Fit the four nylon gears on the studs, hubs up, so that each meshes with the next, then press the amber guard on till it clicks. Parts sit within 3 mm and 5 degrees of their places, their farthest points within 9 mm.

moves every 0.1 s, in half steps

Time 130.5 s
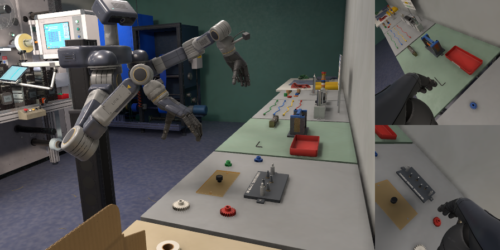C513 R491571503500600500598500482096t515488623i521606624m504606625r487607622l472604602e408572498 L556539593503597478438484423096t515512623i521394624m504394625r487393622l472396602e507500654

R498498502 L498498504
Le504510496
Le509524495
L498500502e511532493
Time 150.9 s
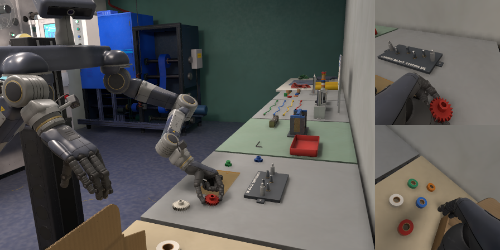C513 R440571408500600500591500459096t515488623i521606624m504606625r487607622l472604602e359572423 L514622491515582444404500473029t515485624i515427625m507456568r490458560l478459554e493562586

Li501504500l500500501
hold
L500500502t500496500i501503500
Lt500499500i500502500
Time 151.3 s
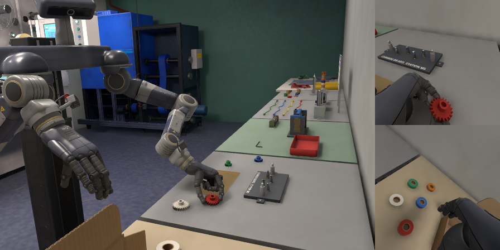C513 R440571408500600500591500459096t515488623i521606624m504606625r487607622l472604602e359572423 L514622491515582444404500473029t515485624i515426626m507456568r490458560l478459555e493562586

Lt500501500i499500500l500500499
Lt500502500i499498500
Lt500504500i500497500
Lt500505500i500496500
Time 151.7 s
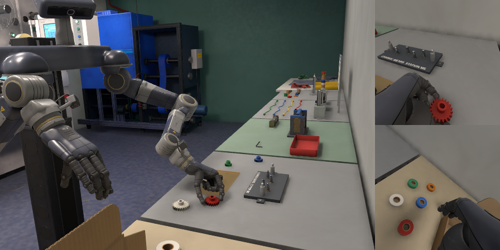C513 R440571408500600500591500459096t515488623i521606624m504606625r487607622l472604602e359572423 L514622491515582444404500473034t515488624i515424626m507456568r490458560l478460554e493562586

Lt500503500i500493500m500500503r500500502l501501502
Lt500501500m500501504l501502503
Lt500499500m500501505
Lr500500502l500501502
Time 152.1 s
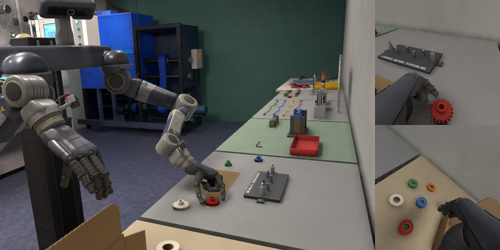C513 R440571408500600500591500459096t515488623i521606624m504606625r487607622l472604602e359572423 L514622491515582444404500473038t515490624i515418626m507457573r490458563l479462557e493562586

L498498502l500500502
L498492502r500500502
L500484502500504500500m500500501
L499474506500512498500r500501501l500500501
L499466508500520500500e511462527
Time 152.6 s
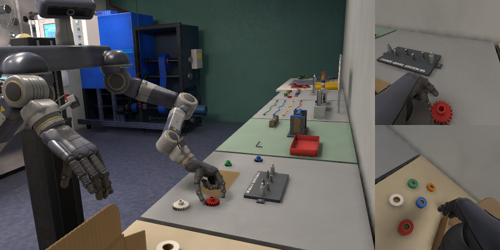C513 R440571408500600500591500459096t515488623i521606624m504606625r487607622l472604602e359572423 L514619491513582444403500477037t515489624i515418626m507457574r490459565l478461559e494560588

L501466512500524500500r500501501
L500470516500524500500
L498482516500518500500
L497492512500510500500
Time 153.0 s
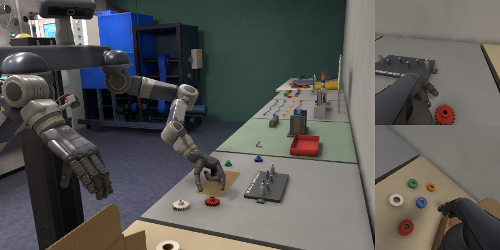C513 R440571409500600500591500459096t515488623i521606624m504606625r487607622l472604602e359572423 L514613493504582443400500493037t515489624i515418626m507457574r490459566l478461559e495552596

hold
L500498502500502500500
hold
hold
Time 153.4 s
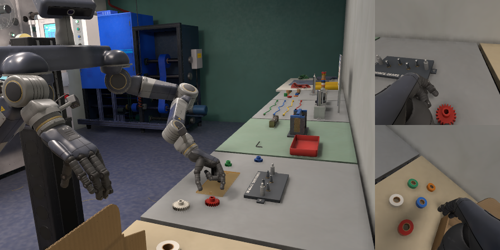C513 R441571408500600500591500459096t515488623i521606624m504606625r487607622l472604602e359572423 L514613494503582443400500495037t515489624i515418626m507457574r490460566l478461559e495551597

L501510492500502500500t500496500i500503500
L502522484500506500500t500495500i500504500
L502526486500508500500e502508486
L501524492500506500500t500496500i500506500e501506490
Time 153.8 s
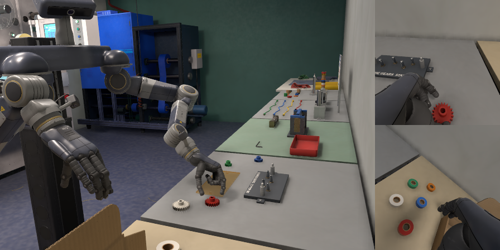C513 R441571408500600500591500459096t515488623i521606624m504606625r487607622l472604602e359572423 L514617491501582443400500499032t515485624i515421626m507457574r490460566l478461559e495553595

L500518496500504500500t500496500i500506500e499508494
L498512500498504500500i500507500e498504498
L498506502t500496500i500507499e498504500
L500500502500500500500t500496500i500507499
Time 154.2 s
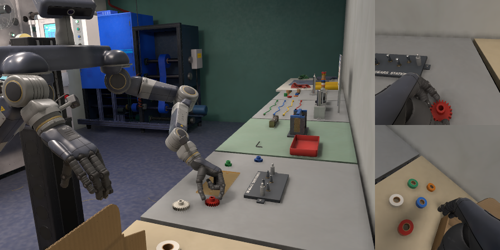C513 R440571409500600500591500459096t515488623i521606624m504606625r487607622l472604602e359572423 L514620491499582442400500502024t515481624i515429626m507457574r490460566l478461559e495554594

Lt500496500i500507500
Lt500496500
Lt500496500i500505500
Lt500495500i501506500
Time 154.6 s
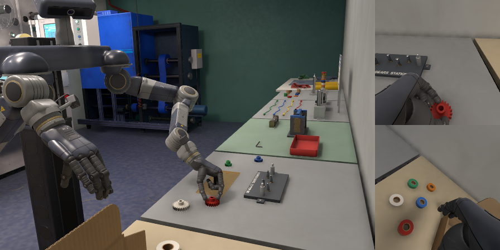C513 R441571409500600500591500459096t515488623i521606624m504606625r487607622l472604602e359572423 L514620491499582443400500501016t515477624i515436626m507457574r490460566l478461559e495554594

Lt500495500i501506500
Lt500495500i501506500
Lt500495500i501506500
Lt500499499i500502499
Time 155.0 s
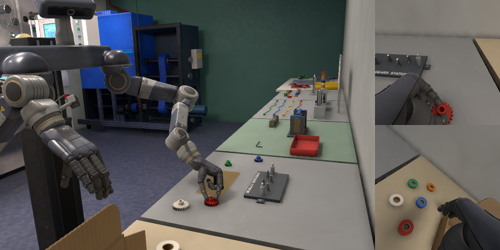C513 R440571409500600500591500459096t515488623i521606624m504606625r487607622l472604602e359572423 L514620491499582443400500501008t515472625i516441626m507457574r490460566l478461559e495554594

Lt501494498i501506497m500500499l501499500
Lt501490497i502510496m500500497r500500497l501499498
Lt501488497i502511496
Lm500500497l501500497
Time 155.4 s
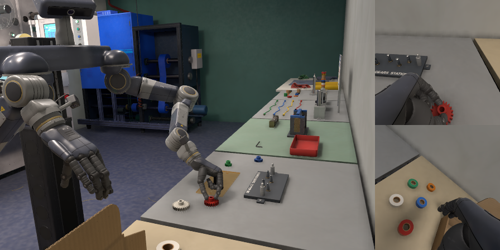C513 R441571409500600500591500459096t515488623i521606624m504606625r487607622l472604602e359572423 L514620491499582443400500501007t515472624i517443625m507457572r490459563l479461558e495554594

Lm500500497r500500497
L502492502m500500497l500500498
L508484505m500500497r500500497l500500498
L526470515
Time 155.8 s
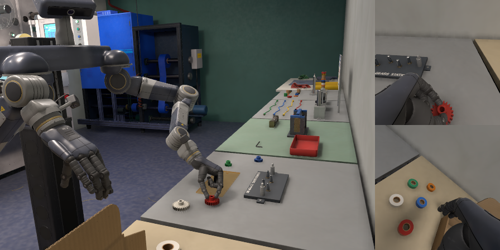C513 R440571409500600500591500459096t515488623i521606624m504606625r487607622l472604602e359572423 L515619491499582443400500501007t515471624i517443625m507457568r490460561l479461555e495553594

L547458525500498500500m500500497r500500497l500499498
L570454536500496500500e507442525
L586456544500494500500m500500497r499499498l500499498e505438525
L595464547500494500500e501446524
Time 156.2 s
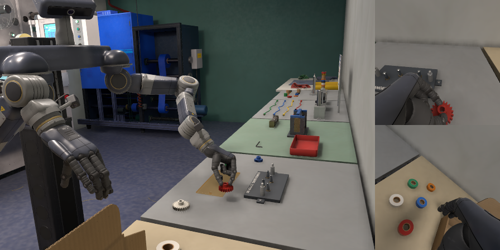C513 R441571409500600500591500459096t515488623i521606624m504606625r487607622l472604602e359572423 L529610498501582443400500499007t515471624i517443625m507457565r490459558l479460553e496541600

L597472547498494500500e503448512
L597482549498492500500m500499498r500499499l500499499
L595490549500492500500
L586502544
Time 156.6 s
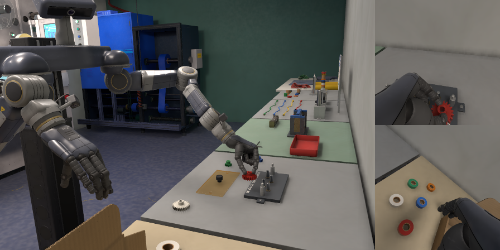C513 R441571409500600500591500459096t515488623i521606624m504606625r487607622l472604602e359572423 L548606506503582442400500494007t515471624i517443625m507456563r490458557l478459552e497532602

L571510534500496498500t502489497m500499500r500499499e506484485
L544514523e506496485
L521510512e503500490
L506506505e503504492
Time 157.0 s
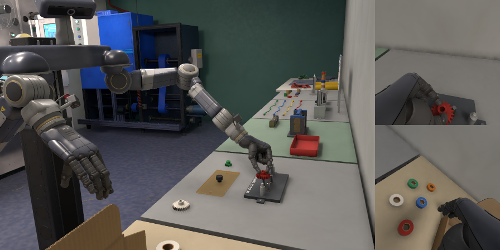C513 R441571409500600500591500459096t515488623i521606624m504606625r487607622l472604602e359572423 L562608513505582442400500492008t516471624i517443625m507455563r490458556l478458551e498530600

Le500502498
hold
hold
hold
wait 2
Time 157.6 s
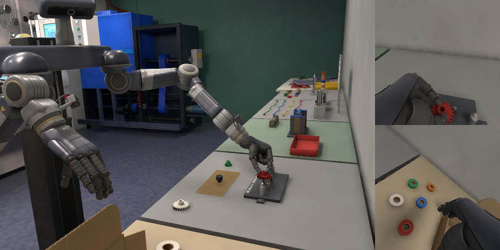C513 R441571409500600500591500459096t515488623i521606624m504606625r487607622l472604602e359572423 L562609513505582443400500492008t516471624i517443625m507455563r490458556l478458551e498531600

L496500500
hold
hold
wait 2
L498500502500498500500
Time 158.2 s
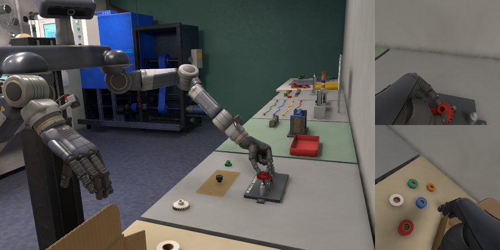C513 R441571409500600500591500459096t515488623i521606624m504606625r487607622l472604602e359572423 L562609513505582443400500491008t516471624i517443625m507455563r490458556l478458551e498531600

L498502504502496502500
L498502504502494502500
L500502502
L498506502
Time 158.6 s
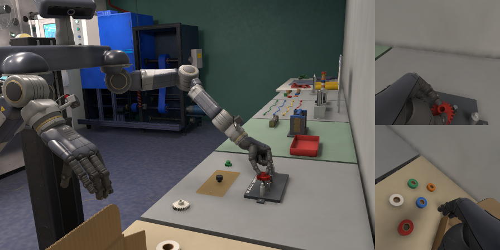C513 R441571409500600500591500459096t515488623i521606624m504606625r487607622l472604602e359572423 L562610513506582444401499488008t516471624i517443625m507455563r490458556l478458551e498531599

L498506502
L498506502
L498508502
L498510502
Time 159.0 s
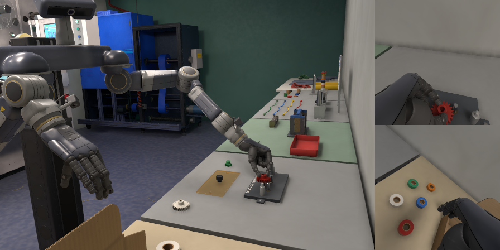C513 R441571409500600500591500459096t515488623i521606624m504606625r487607622l472604602e359572423 L562612513506582444401499488008t516471624i517443625m507455563r490458556l478458551e498533599

L498510502
L498508502
L498508500
L498510500
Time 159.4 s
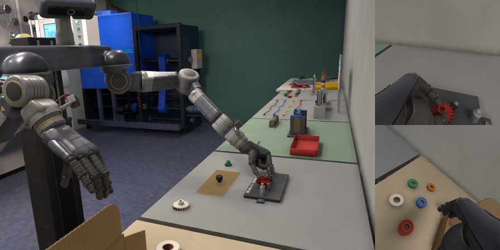C513 R441571409500600500591500459096t515488623i521606624m504606625r487607622l472604602e359572423 L562614513506582444401499488008t516471624i517443625m507455563r490458556l478458551e498535599

L498510502
L498510502
L498510502
L498508500
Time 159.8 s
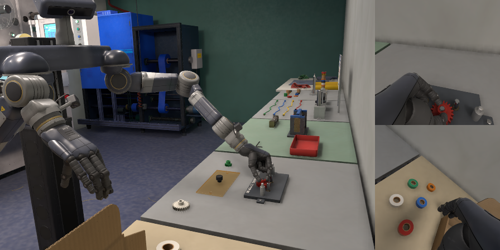C513 R441571409500600500591500459096t515488623i521606624m504606625r487607622l472604602e359572423 L562616513506582444401499488008t516471624i517442625m507455563r490458556l478458551e497538599

L498506500
hold
L498500502
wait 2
Lt500494499i500505499
L498498500t499500500i500501500
Lt500502500i500499500
L500498502t500503500i500498500
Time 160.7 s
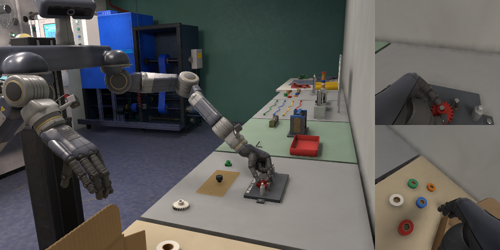C513 R441571409500600500591500459096t515488623i521606624m504606625r487607622l472604602e359572423 L562617513506582444401499488010t515473624i516441626m507455563r490458556l478458551e497539599

L498492502t501504500i500497500
L494484499t500507500i499489500m500500502r500501502l500501501
L477472493t499509500i499486500m500502506r500503503l500501504
L455464487500502500500t499505500i499488500m500501504r500502506l500501503e499480510
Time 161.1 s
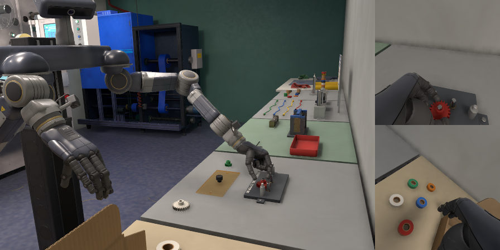C513 R441571409500600500591500459096t515488623i521606624m504606625r487607622l472604602e359572423 L560614512506582444401499488021t515479624i515431626m507455565r490459558l478459553e497537600

L428468478502506500500m499500506r500501504l501501505e496486514
L405480471502508500500m499500506r500500503e494502513
L393490466502508500500r500500502l501501504e495514509
L393494464502508500500m500500502r500500502e498518500
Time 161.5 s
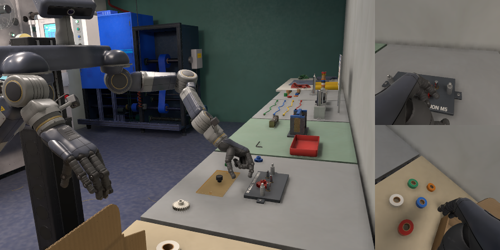C513 R440571409500600500591500459096t515488623i521606624m504606625r487607622l472604602e359572423 L538609505503583445400499494026t515481624i515425626m506456573r490460563l479461558e496537603

L393498464502508500500m500500501r500500502e501522492
L391500464502510500500m500500501r500500502l500500501e504522484
L391504466502510500500r500500502e504526478
L393506466502510500500e504534468
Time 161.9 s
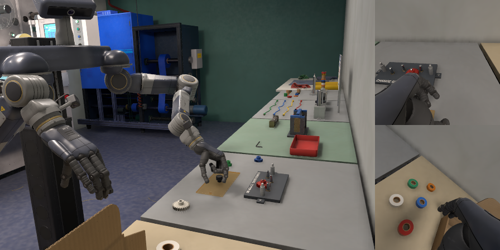C513 R441571409500600500591500459096t515488623i521606624m504606625r487607622l472604602e359572423 L515609498499584446400500500026t515481624i515425626m506457574r490460565l479461559e496542600

L393508466502508500500e504538460
L395512466502508500500e506536450
L407514469500506500500e504534448
L422514475500504500500
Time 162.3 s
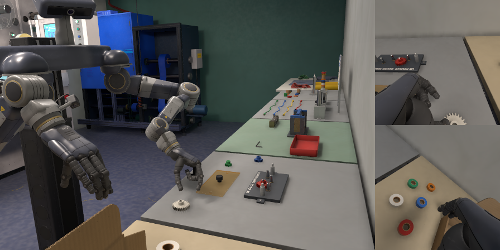C513 R440571408500600500591500459096t515488623i521606624m504606625r487607622l472604602e359572423 L494612491497585447400500505026t515481624i515425626m506457574r490460566l479461560e497550591

L449510486
L474506495500502500500
L490502499
hold
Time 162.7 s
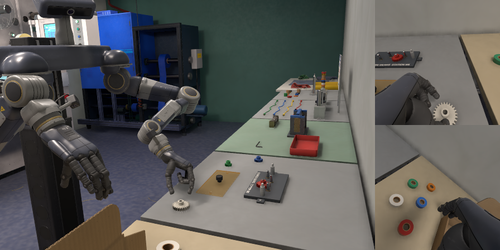C513 R440571409500600500591500459096t515488623i521606624m504606625r487607622l472604602e359572423 L488613489497585447400500506026t515481624i515425626m506457574r490460566l479461560e496554586

hold
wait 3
L502500504
hold
hold
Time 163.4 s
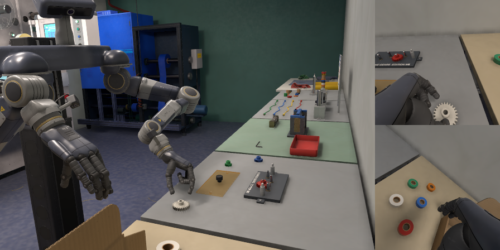C513 R440571409500600500591500459096t515488623i521606624m504606625r487607622l472604602e359572423 L489613489497585447400500507026t515481624i515425626m506457574r490460566l479461560e496554587

hold
L498510496t500496500i500506499
L497520490500498500500
L497526490t500496500i500505500e498514482
L499524494t500496500i500504500
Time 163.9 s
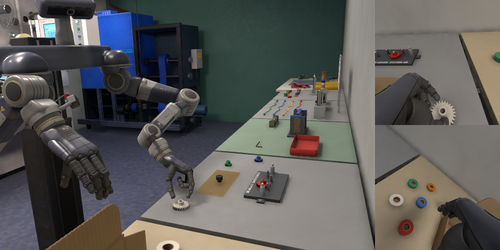C513 R440571409500600500591500459096t515488623i521606624m504606625r487607622l472604602e359572423 L488616488497585447400500506020t515478624i515429625m506457574r490460566l479461560e496556584

L498518498500498500500
L498512500t500497500i500504500
Lt500497500i500504500
Lt500497500i500504500
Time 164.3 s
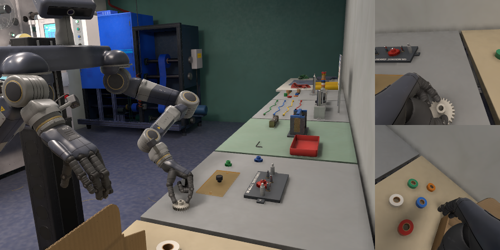C513 R440571408500600500591500459096t515488623i521606624m504606625r487607622l472604602e359572423 L488620487497585447400500505015t515475624i515433625m506457574r490460566l479461560e495558583

Lt500496500i500504500
Lt500496500i500504500
Lt500496500i500504500
Lt500496500i500505500
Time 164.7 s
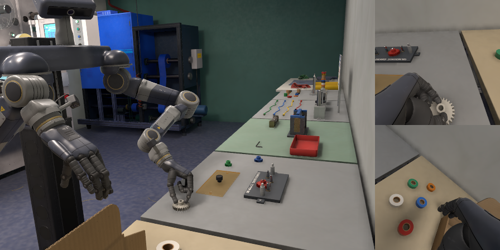C513 R440571408500600500591500459096t515488623i521606624m504606625r487607622l472604602e359572423 L488620487497585447400500505008t515470624i516437625m506456574r490460566l479461560e495558583

Lt500501500i500503500
Lt500497499i500504499
L500498502t500492498i501508497m500500497r500499498l500500498
L502494502t501488496i502510496r500500497l501500497
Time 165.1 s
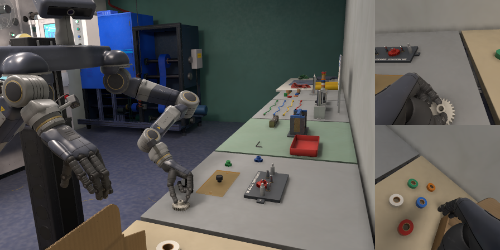C513 R440571408500600500591500459096t515488623i521606624m504606625r487607622l472604602e359572423 L489620487497585447400500505007t515470624i516440625m506456573r490460565l479461559e495558583

L508488505t501488497m500500497r500500497
L526476515t501488497i501510497m500500497r500500497l501499497
L550464524500496500500i501510497m500500497r500500497e510460535
L573460534500492500500m500500497r500500497l500500498e509450543
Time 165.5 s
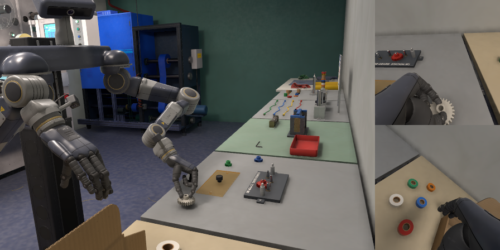C513 R440571408500600500591500459096t515488623i521606624m504606625r487607622l472604602e359572423 L495615489498585447400500504006t515468624i516440625m506456569r490460561l479460555e497553587

L588462540500490500500m500500497r500500497l500500498e504450551
L598466543500488500500e498456550
L598470543500488500500m500500497r500499497l500499498e497456544
L600474545500488500500e496460538
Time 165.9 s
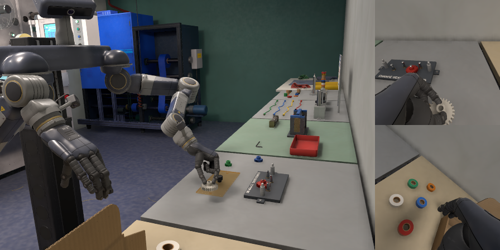C513 R441571409500600500591500459096t515488623i521606624m504606625r487607622l472604602e359572423 L515608498502585447400500495006t515468624i516440625m506456566r490460558l479460553e497543598

L600478545500486500500m500500497l500499498e497462530
L602482546498486498500e496472522
L602484546500486498500m500499498r499499499l500499499e496476518
L602488546500486500500e499478508
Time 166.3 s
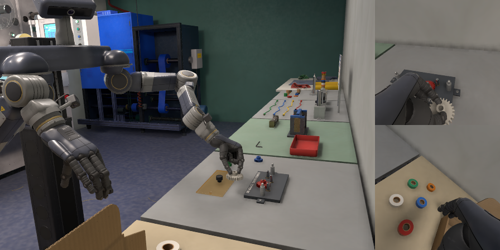C513 R441571409500600500591500459096t515488623i521606624m504606625r487607622l472604602e359572423 L538604507508585448401500485006t515468624i516440625m506456563r490459557l478459551e496536603

L602492546500486500500e502478500
L600498545500486500500r500498499e502488496
L596506543500488498500e506500487
L582516537500490498500e506506485
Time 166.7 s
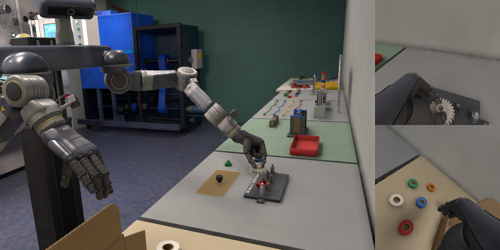C513 R441571409500600500591500459096t515488623i521606624m504606625r487607622l472604602e359572423 L560604516513585449403500476006t515468624i516440625m506455563r490457556l478458551e496533603

L565520529
L540516519500496500500
L517512510
L504506504
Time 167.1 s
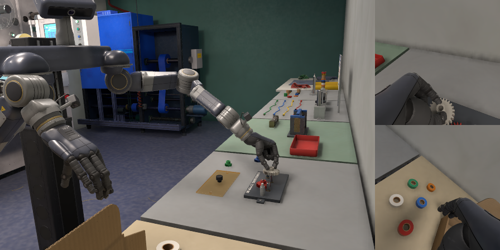C513 R441571409500600500591500459096t515488623i521606624m504606625r487607622l472604602e359572423 L570608521514585449404500473006t515468624i516440625m506455563r490457556l478458551e497535600

hold
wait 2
L498498500
hold
L496498498
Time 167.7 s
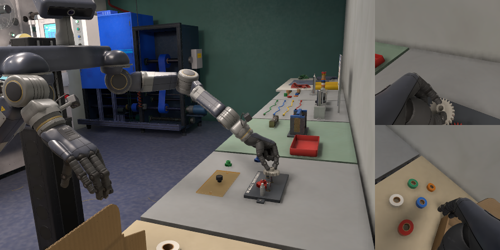C513 R441571409500600500591500459096t515488623i521606624m504606625r487607622l472604602e359572423 L571608521514585449404500472006t515468624i516440625m506455563r490457556l478458551e497536600

hold
L498498500
hold
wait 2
L498502502498502498500
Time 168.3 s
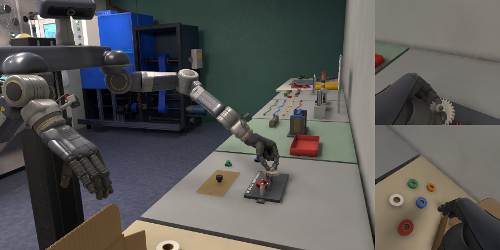C513 R441571409500600500591500459096t515488623i521606624m504606625r487607622l472604602e359572423 L570608520514585449404500472006t515468624i516440625m506455563r490457556l478458551e497536600

L498504502
L498506504
L500506502
L500508502
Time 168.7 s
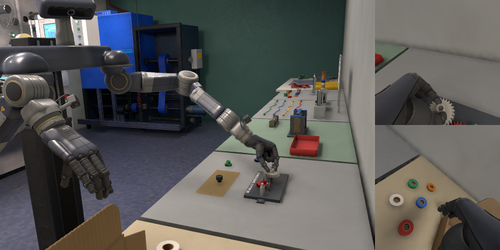C513 R441571409500600500591500459096t515488623i521606624m504606625r487607622l472604602e359572423 L570610521515585449404500473006t515468624i516440625m506455563r490457556l478458551e497537601

L498508502
L498508502
L498510502
L498510500
